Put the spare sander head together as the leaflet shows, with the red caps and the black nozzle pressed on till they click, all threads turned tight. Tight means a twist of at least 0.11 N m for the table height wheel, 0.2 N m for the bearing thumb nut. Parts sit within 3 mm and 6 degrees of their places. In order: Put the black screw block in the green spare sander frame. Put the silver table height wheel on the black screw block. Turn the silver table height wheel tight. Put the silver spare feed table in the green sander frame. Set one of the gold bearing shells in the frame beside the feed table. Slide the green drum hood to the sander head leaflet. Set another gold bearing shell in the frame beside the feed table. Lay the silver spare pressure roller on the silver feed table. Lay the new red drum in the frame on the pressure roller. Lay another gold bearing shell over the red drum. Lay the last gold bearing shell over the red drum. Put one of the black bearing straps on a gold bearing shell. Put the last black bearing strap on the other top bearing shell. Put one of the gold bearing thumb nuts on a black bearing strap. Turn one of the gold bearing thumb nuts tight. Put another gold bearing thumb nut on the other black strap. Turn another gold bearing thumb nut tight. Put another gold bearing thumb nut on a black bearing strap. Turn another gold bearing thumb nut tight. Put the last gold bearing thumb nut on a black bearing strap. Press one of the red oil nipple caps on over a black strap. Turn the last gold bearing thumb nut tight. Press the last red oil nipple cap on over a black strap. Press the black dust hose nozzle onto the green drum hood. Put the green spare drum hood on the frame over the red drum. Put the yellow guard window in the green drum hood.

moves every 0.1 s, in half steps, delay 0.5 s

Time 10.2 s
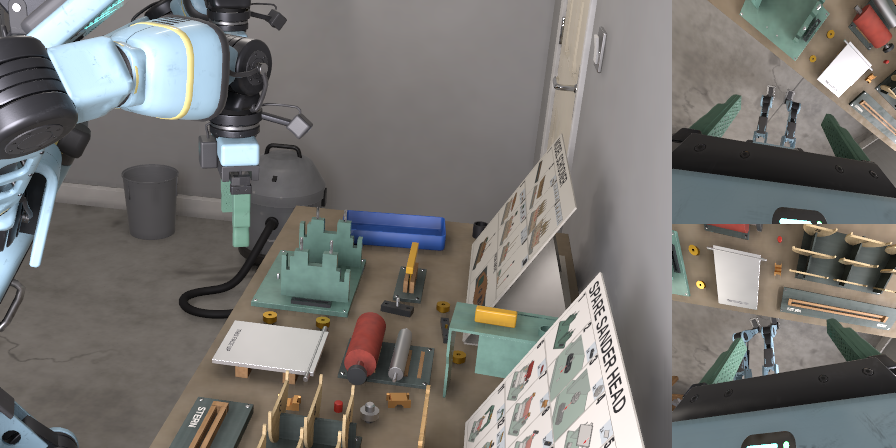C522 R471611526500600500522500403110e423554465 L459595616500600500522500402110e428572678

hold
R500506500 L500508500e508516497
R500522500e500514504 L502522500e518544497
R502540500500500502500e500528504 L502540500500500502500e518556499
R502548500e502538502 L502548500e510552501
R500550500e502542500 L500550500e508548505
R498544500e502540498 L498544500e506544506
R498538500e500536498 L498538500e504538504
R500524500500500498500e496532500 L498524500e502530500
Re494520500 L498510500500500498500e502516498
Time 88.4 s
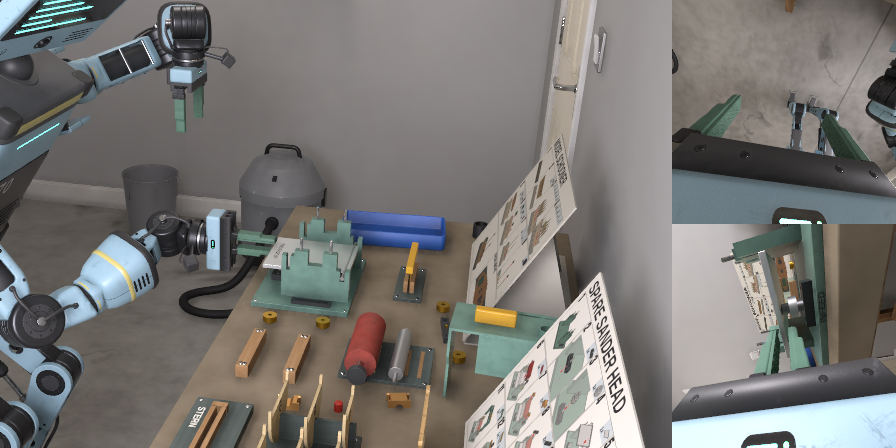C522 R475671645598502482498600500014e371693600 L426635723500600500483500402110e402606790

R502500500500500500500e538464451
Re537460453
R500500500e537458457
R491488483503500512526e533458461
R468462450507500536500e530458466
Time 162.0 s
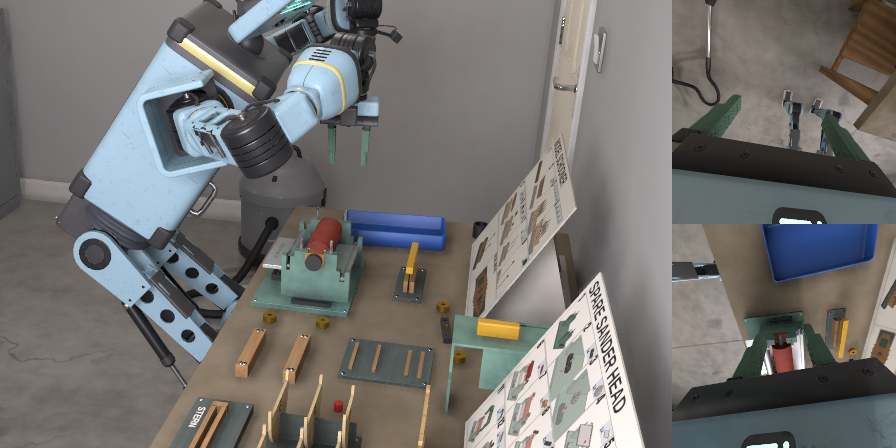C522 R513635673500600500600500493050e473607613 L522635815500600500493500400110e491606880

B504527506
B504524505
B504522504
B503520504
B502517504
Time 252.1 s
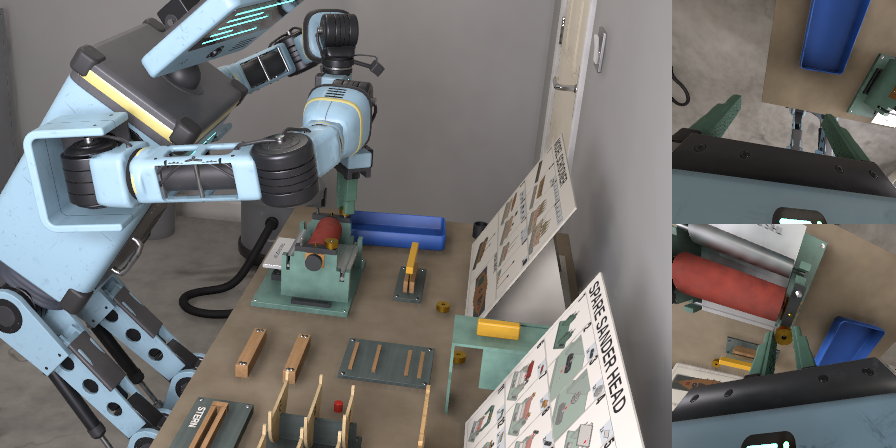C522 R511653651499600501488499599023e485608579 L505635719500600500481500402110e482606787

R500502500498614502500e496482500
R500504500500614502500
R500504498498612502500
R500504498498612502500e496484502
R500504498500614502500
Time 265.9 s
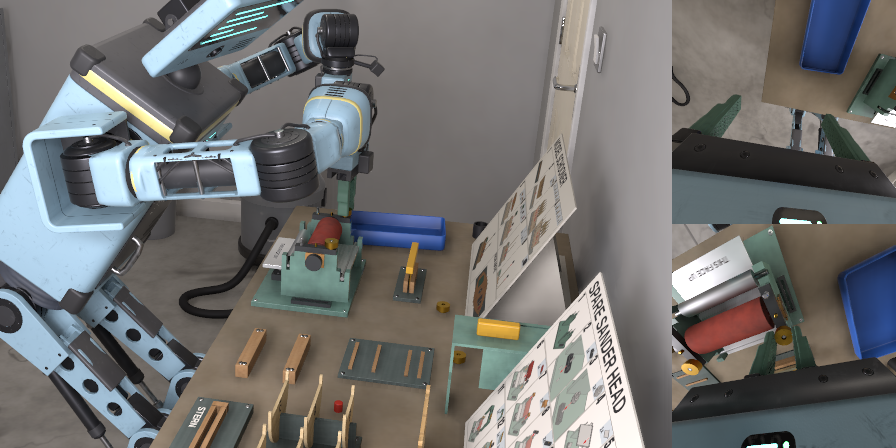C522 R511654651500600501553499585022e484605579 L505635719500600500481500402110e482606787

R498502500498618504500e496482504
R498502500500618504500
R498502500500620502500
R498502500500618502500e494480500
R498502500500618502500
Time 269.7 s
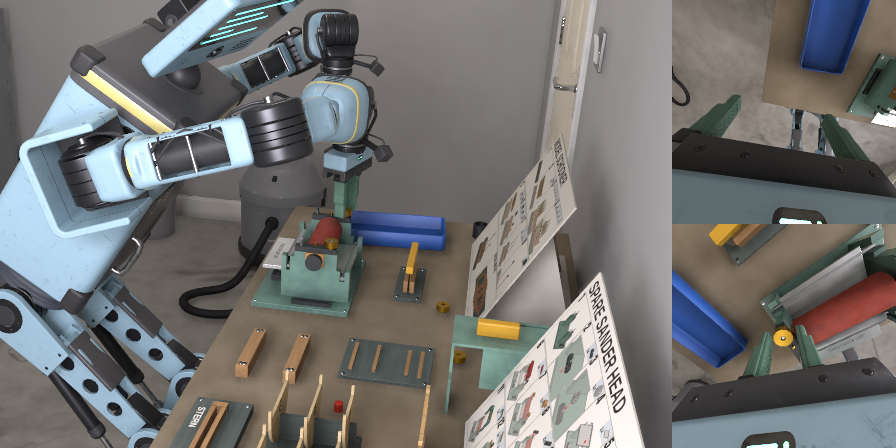C522 R511654651499600501471501404032e482595580 L505635719500600500481500402110e482606787

R500502500502384500500e502506500
R500500500500388500500e502504504
R500500500500388498500
R500500500500386498500e504516500
R500500500500384498500
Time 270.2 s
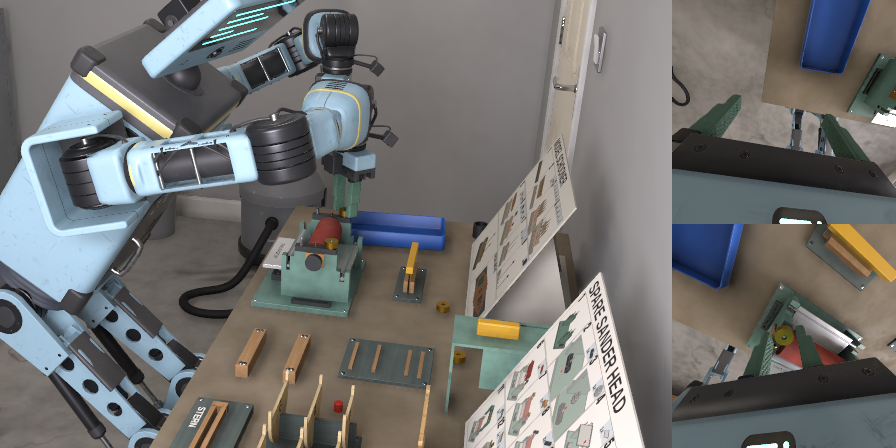C522 R511654651499600501573501432032e483601579 L505635719500600500481500402110e482606787

R500500502502382500500e502512498
R500502500500380500500
R502498500500382498500
R500500500502382498500e502510500
R500500500502382500500
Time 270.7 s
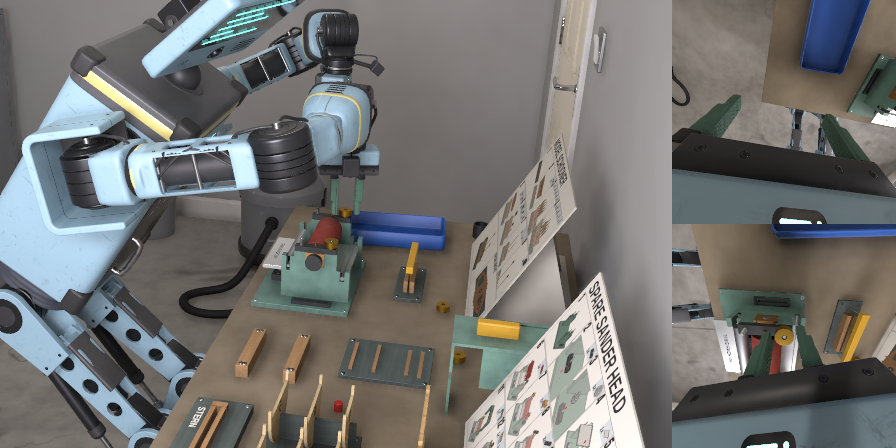C522 R511654651499600501595500532032e484605579 L505635719500600500481500402110e482606787

R500500500500382498500
R500502500500382498500e502512500
R500500500500382500500
R500498500502380500500
R500500500502404498484e502508502
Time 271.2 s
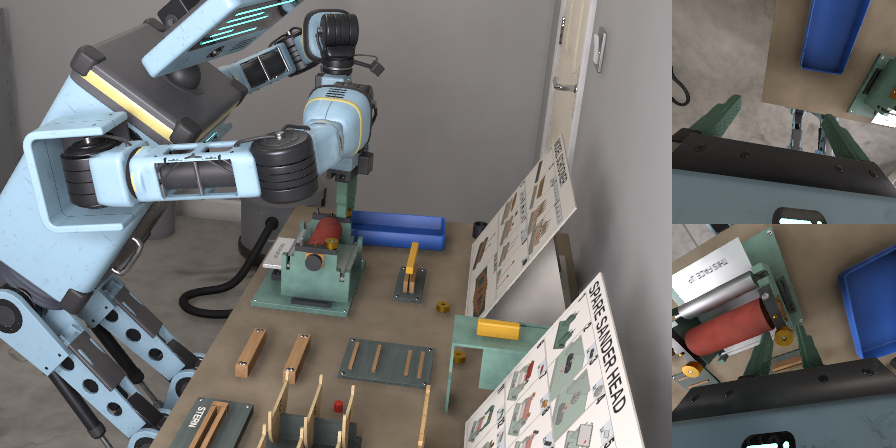C522 R511654651499600501513499599032e485608579 L505635719500600500481500402110e482606787

R500502500500450498500
R500500500500486500500
hold
R500498500500524500500
R500500500500570500500
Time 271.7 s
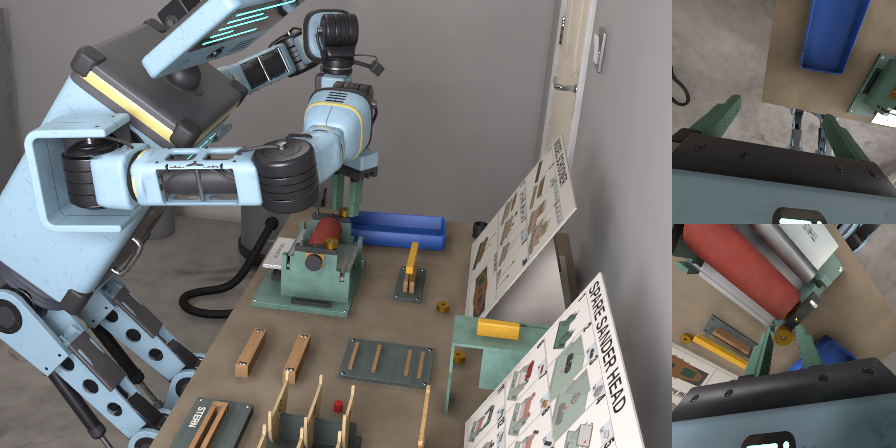C522 R511654651499600501418499557025e485612579 L505635719500600500481500402110e482606787

R500500500500606502490e498490498
R500500500500616502500
R500500500500618502500e498482500
R500500500500618502500
R500500500500618502500
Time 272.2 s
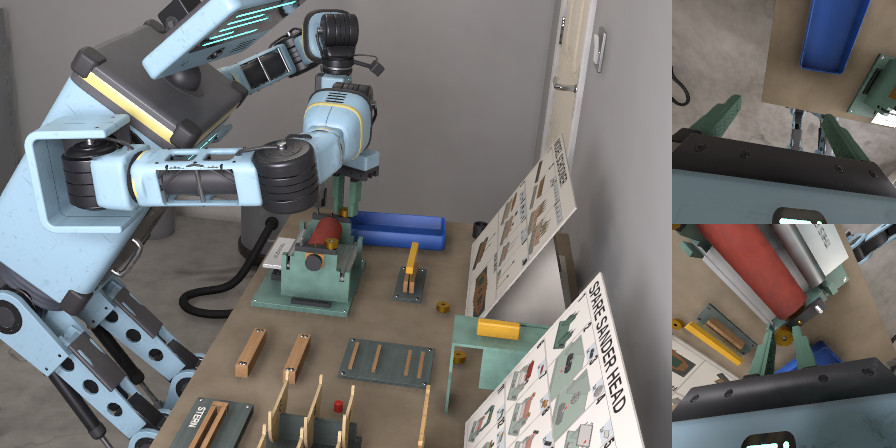C522 R511654651500600501440499580024e485611579 L505635719500600500481500402110e482606787

R500500500498618502500e498486502 Le500502500
R500500500498620502500
R500500500498620502500e496484498
R500500500498618502500
R498500500498618502500e496480502
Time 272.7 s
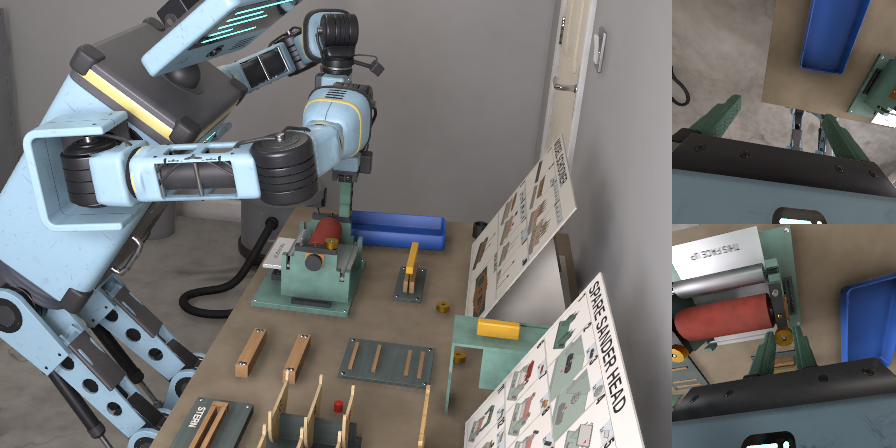C522 R511654651499600501545499589024e485608579 L505635719500600500481500402110e482606787

R498500500498618502500
R498500500498620502500
R498500500498620502500e496482502
R498500500500618502500e494476502
R498500500500618502500
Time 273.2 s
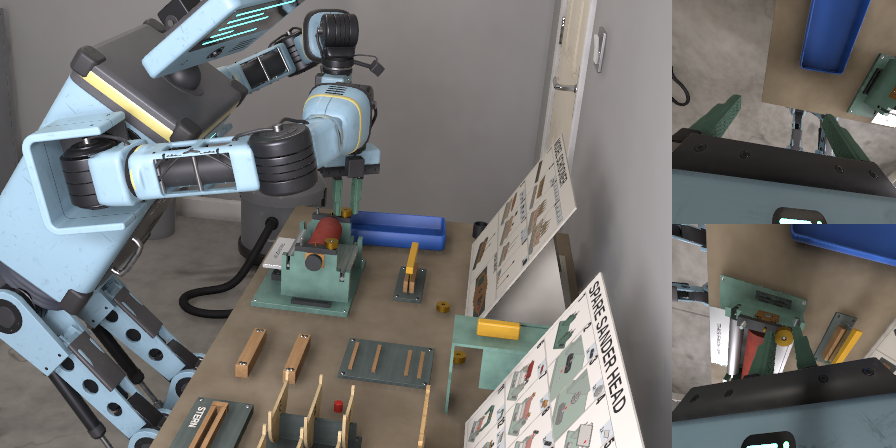C522 R511654651499600501600500510024e484603579 L505635719500600500481500402110e482606787

R498500500500618502500e494480502
R498500500500618502500
R498500500500618502500e492476501
R498500500500618502500
R498500500500618502500e492476505
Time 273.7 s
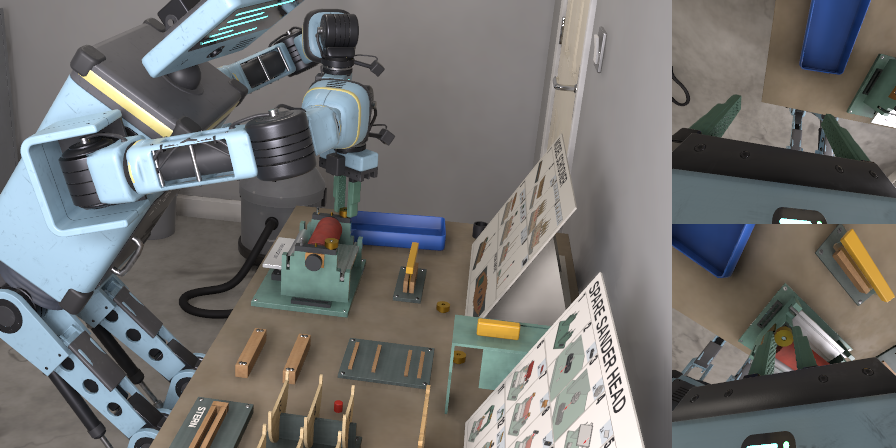C522 R511654651500600501552501415024e483598580 L505635719500600500481500402110e482606787

R498500500500620502500
R498502500500620502500e490472507
R498502500500618502500
R498502500498618502500e489470511
R498502498498596502500
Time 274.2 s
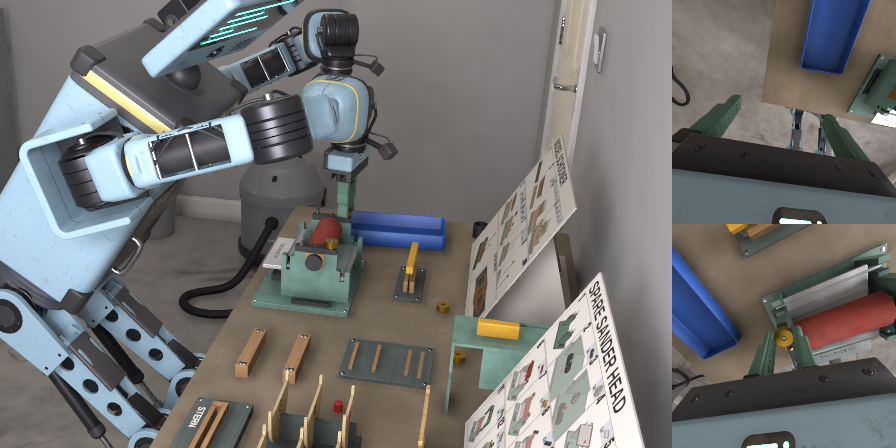C522 R511654651499600501437500422024e481592581 L505635719500600500481500402110e482606787

R498502500498550502500
hold
hold
hold
R498502498500498502515
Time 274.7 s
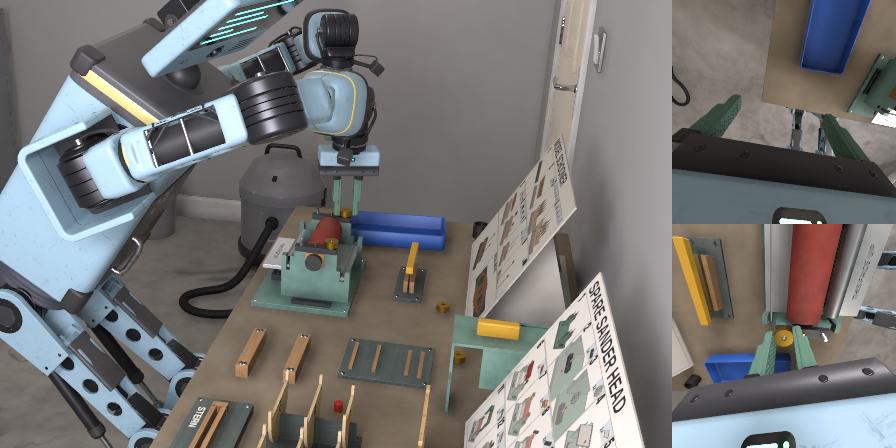C522 R511654651500600502400500505024e478584583 L505635719500600500481500402110e482606787

R498502498500498502509
hold
R500500500500500500500
R502500500500478500500
R500500500500434500500e506514496
R500500500502402498500
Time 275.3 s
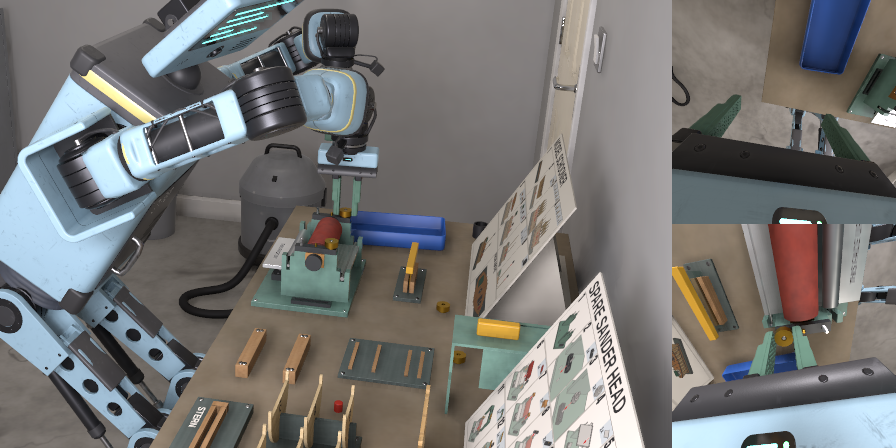C522 R511654651499600501401499512031e478584583 L505635719500600500481500402110e482606787

R500500500502392498500
R502500500502390500500e510526493
R502500500500388500500
R500500502500390498500
R500500500502390498500e506520494
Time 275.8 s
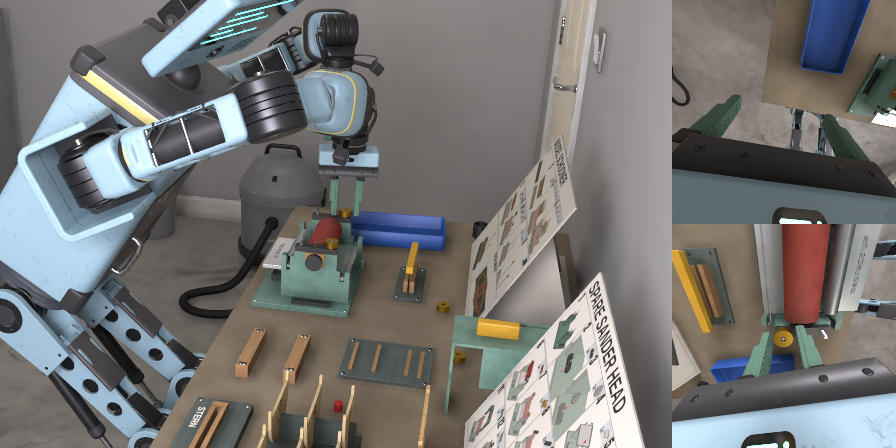C522 R511654651499600501402499480033e479587582 L505635719500600500481500402110e482606787

R500500500502390500500
R500500500500390500500
R500502500500390498500e506520498
R500500500500388498500
R500498500500388498500
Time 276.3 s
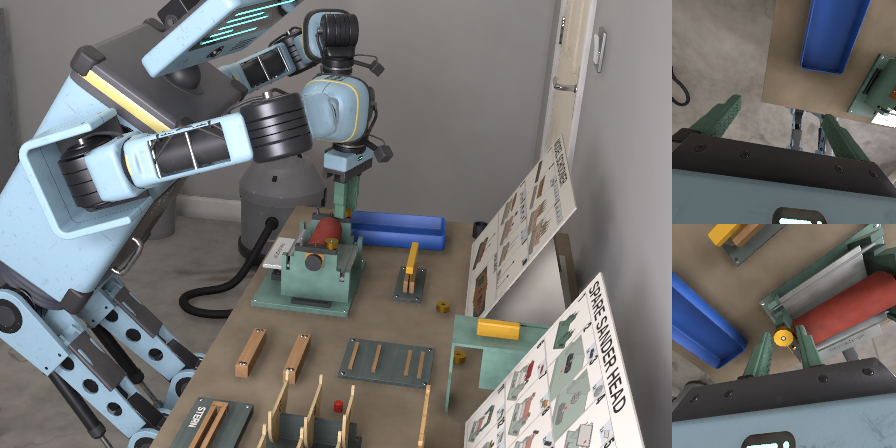C522 R511654651499600501468501405033e481594580 L505635719500600500481500402110e482606787

R500500500500390500500e504516500
R500500500502390500500
R500500500500390500500
R500500500500390498500e504514502
R500500502500388498500
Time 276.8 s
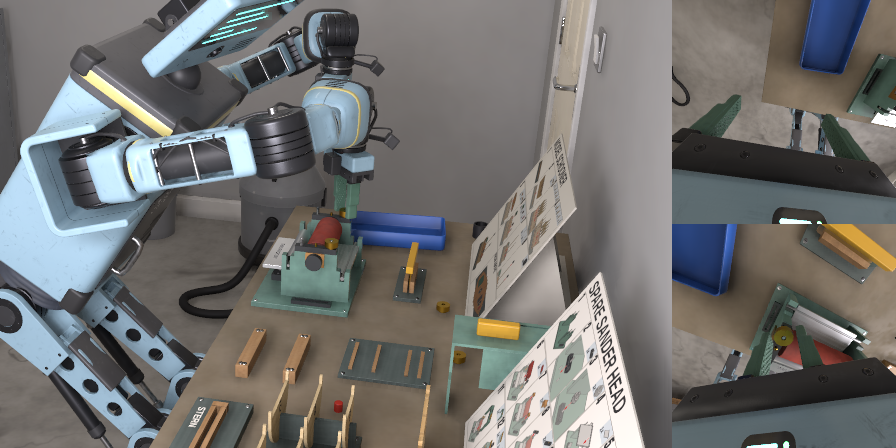C522 R511654651499600501566501425033e483600579 L505635719500600500481500402110e482606787

R500500502502390500500e502512498
R500502500502390500500
R500500498500390498500
R500500500500390498500e502512500
R500500502500410498467
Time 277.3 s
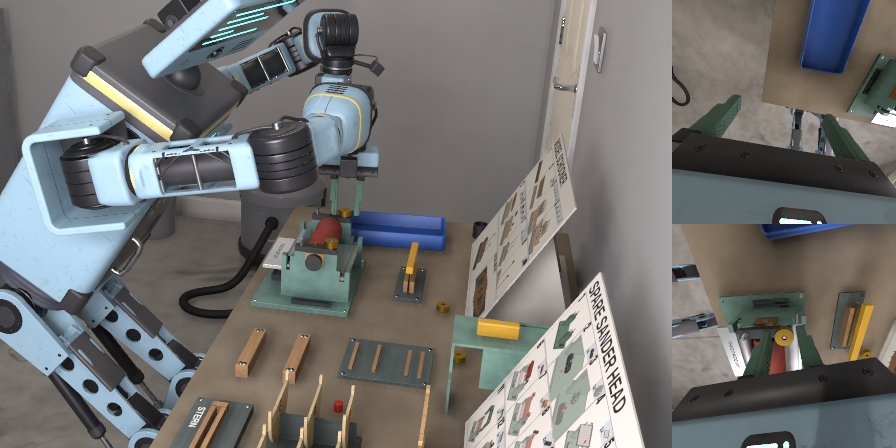C522 R511654651499600501598501519033e484605579 L505635719500600500481500402110e482606787

R500500500500454500500
hold
hold
hold
hold
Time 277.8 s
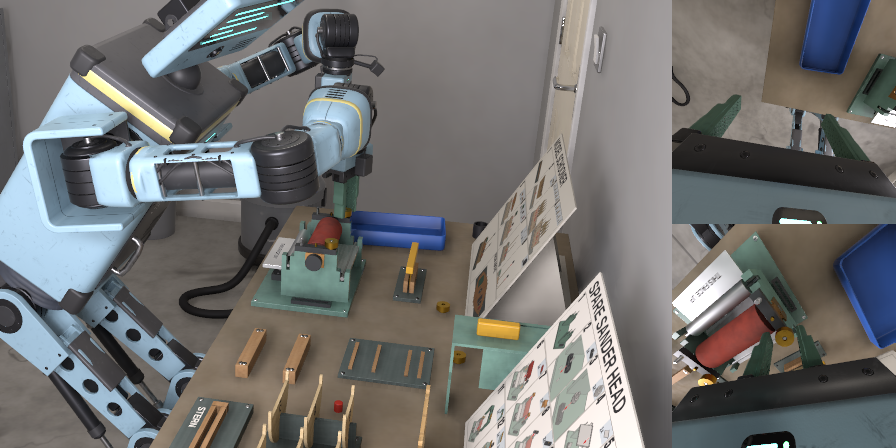C522 R511654651499600501535499594033e485608579 L505635719500600500481500402110e482606787

R500500500500530500500
R500500500500562500500e498490500
R500500500500574500500
R500500500500574500500
R500500500500574500500e498486502
R500500498500576502500
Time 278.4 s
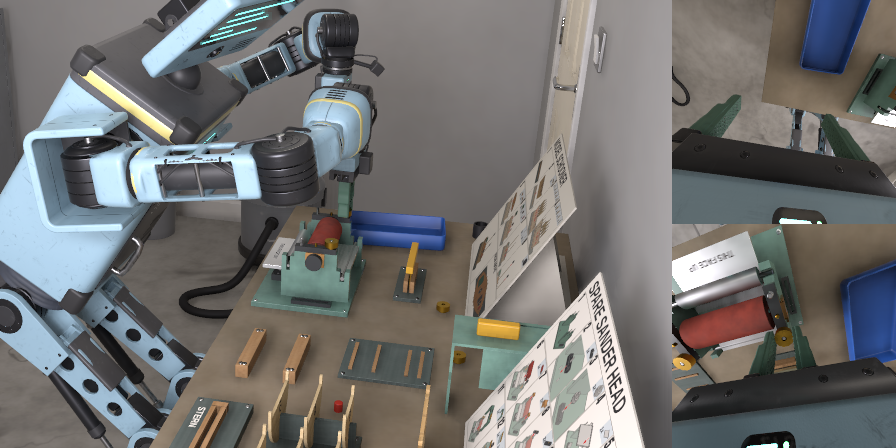C522 R511654651499600501538500592023e485608579 L505635719500600500481500402110e482606787

R500500498500576502500
R500500498498574502500
R500500498498574502500e498486504
R500500498498574502500
R498500498498574502500
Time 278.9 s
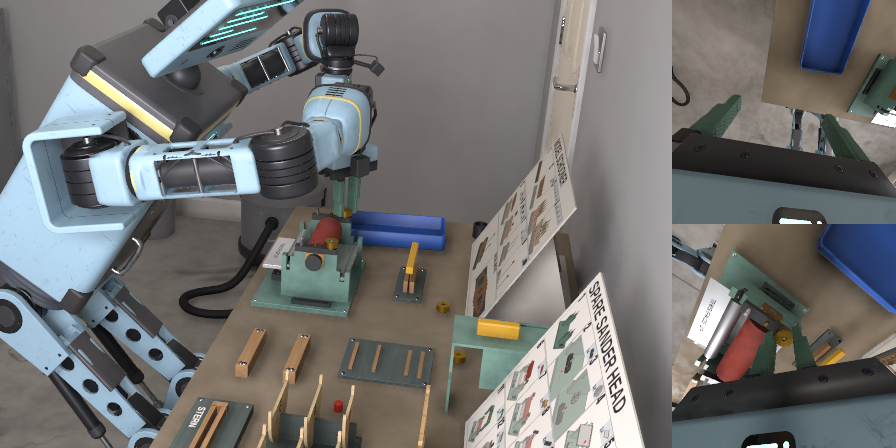C522 R511654651499600501586500551022e484605579 L505635719500600500481500402110e482606787

R498500498498574502500
R498500498498576502500e496482502
R498500498498576502500
R498500498498574502500
R498500498498574502500
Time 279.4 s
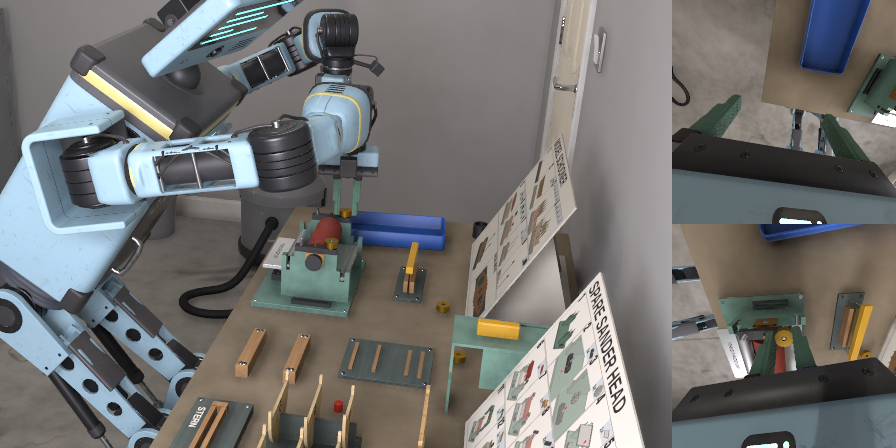C522 R511654651499600501599501484022e484603579 L505635719500600500481500402110e482606787

R498500498500574502500e496484502
R498500498500574502500
R498500498500574502500
R498500498500574502500
R496500498500574502500e496484504
